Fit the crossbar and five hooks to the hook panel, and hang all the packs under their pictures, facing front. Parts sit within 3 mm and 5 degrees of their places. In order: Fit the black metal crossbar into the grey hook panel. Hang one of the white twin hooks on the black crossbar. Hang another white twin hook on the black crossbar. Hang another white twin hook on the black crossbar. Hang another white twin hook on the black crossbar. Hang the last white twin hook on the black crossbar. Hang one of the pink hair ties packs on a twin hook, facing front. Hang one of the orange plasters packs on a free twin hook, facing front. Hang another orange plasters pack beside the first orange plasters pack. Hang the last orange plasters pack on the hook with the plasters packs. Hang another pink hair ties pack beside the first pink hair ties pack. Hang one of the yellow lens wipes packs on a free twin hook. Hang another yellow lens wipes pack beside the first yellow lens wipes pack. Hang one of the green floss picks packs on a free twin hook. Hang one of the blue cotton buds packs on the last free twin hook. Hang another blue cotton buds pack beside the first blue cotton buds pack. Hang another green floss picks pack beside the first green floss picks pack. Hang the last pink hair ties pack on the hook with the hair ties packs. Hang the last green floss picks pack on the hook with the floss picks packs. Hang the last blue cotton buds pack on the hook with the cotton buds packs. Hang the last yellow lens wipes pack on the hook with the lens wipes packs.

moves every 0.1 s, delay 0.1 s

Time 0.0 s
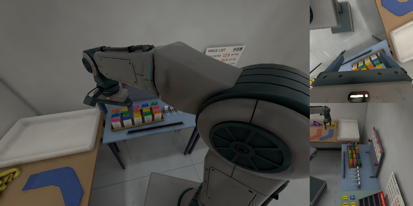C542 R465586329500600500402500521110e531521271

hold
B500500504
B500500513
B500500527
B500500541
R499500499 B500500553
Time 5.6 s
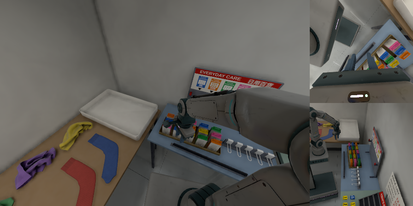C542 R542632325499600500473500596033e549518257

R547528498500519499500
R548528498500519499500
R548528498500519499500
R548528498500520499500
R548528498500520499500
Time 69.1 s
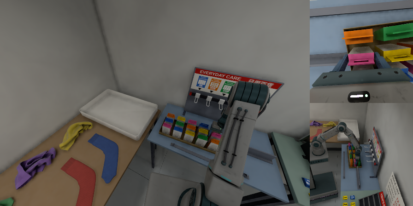C542 R617682357494599487409500542079e583556324

hold
hold
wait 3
R500489500
R500477500500501500500
R500463500500506500500
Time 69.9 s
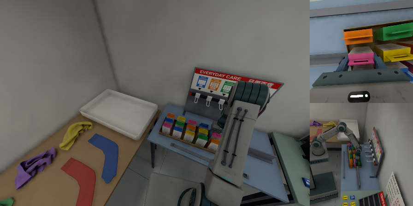C542 R617681357494599487410500543065e583556323

R499453500500512500500
R499446501500519500500
R500445501500524500500
R502451501500529500500
R504461501500532500500
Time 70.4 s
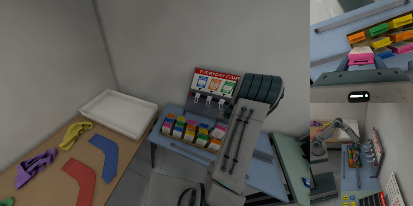C542 R617657357491599489423500564065e576543314

R506475501500534500500
R507486502500534500500
R508495502500534500500
R509500502500534500500
R509503502500534500500e498503506
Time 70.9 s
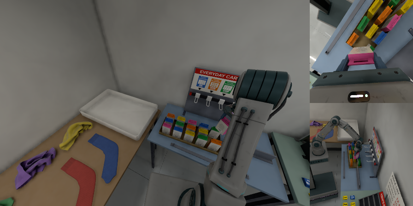C542 R620644358487599496474500597065e573539310

R509503502500534500500e497503506
R509503502500534500500e497503505
R509502501500534500500
R509502501500534500500
R508502501500534499500
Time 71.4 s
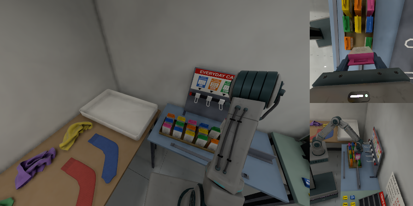C542 R625646359487599505541500591065e572541314

R508502501500534499500
R509502501500534500500
R509502501500534500500
R509502501500534500500
R507502501500534499500
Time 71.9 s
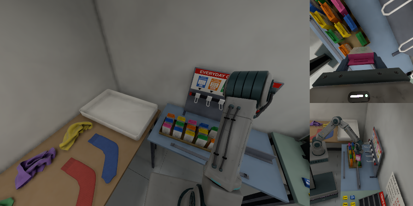C542 R629647359492599511583500555065e569542316

R508502501500534499500
R508501501500534500500
R509501501500534500500
R511502505500533500500
R512502511500530499500
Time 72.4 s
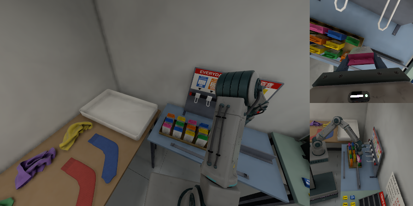C542 R633648360500599513600500497065e565545320

R515502521500524499500
R516501528500517500500
R514501527500510500500
R510501521500506500500
R505500511
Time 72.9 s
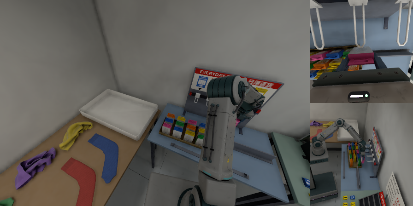C542 R641649371506599511591500458065e566556330

R502499504501501500500
hold
hold
R502500504
R504501508
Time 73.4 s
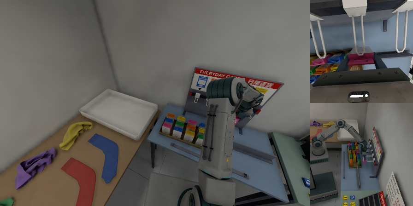C542 R642649374506599512590500457065e567556330

R506501512
R507501514
R508502516
R508504517
R507504515
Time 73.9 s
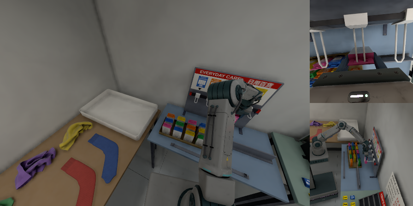C542 R646649381506599512590500457065e571563333

R505504511
hold
hold
R500499500
hold
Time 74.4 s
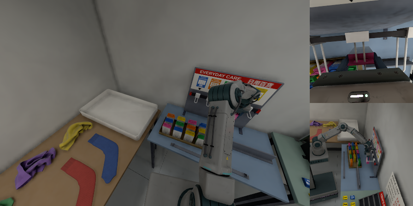C542 R648651384506599512590500457065e572565335

R500500500500500500514
hold
hold
hold
hold
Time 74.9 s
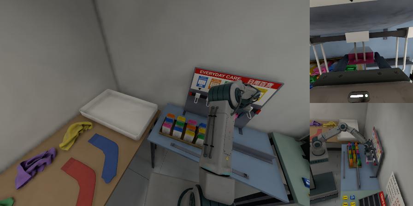C542 R648651384506599512590500457079e573565335

hold
R498491496
R496482491
R493471485
R490468479e484475487
R484473470
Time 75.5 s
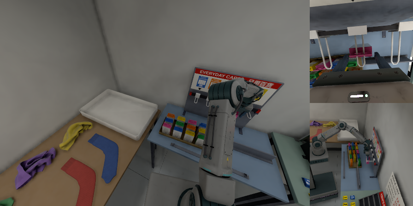C542 R646644381506599512590500457079e570560332

R479485461498500501500
R472502458494500502500
R467516461490499504500
R462525466487498506500
R460528469485498507500
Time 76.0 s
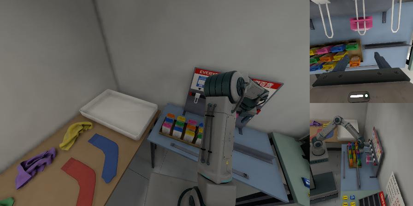C542 R632641361502600503590500457079e557547324

R460530470485499507500
R463531472485499506500
R472534477488499505500
R481537485492499504500
R491533493
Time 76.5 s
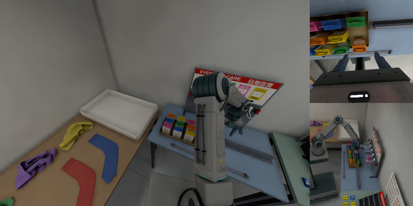C542 R614658347492598480592500460079e552554331

R497523498
R500511499
hold
R500500500
hold
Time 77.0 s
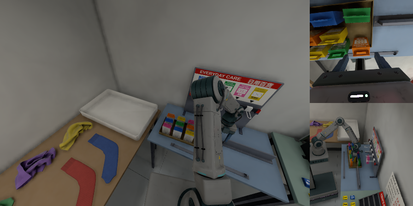C542 R612666346490597478592500460079e552557333

R500501500
R499508498
R498516496500501500500
R498521495
R498522496
R498522496
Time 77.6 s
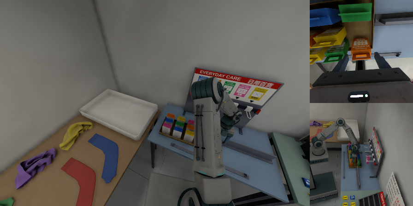C542 R611674344490597478591500459079e554560335

R499521497
R499518497
R499514498
R499508498
hold
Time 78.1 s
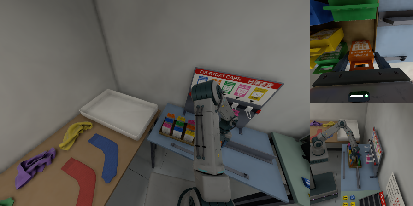C542 R611683343490597478591500459079e556565338

hold
R500500500500500500483
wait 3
R500500500500500500496
hold
hold
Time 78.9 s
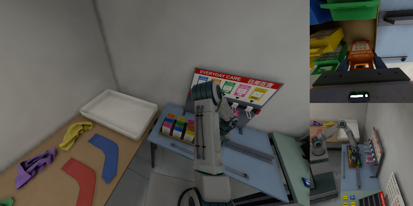C542 R611683343490597478591500459065e556565338

R500490501
R500478501500499500500
R500463500500494500500
R501452499500489500500
R501445500500483500500
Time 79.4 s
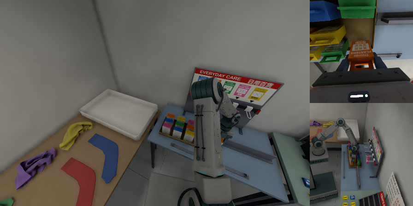C542 R611669343492597478594500467065e552556332

R501445501499478500500
R500450504499472500500
R499457508499469500500
R497470512500467500500
R495483515500466500500
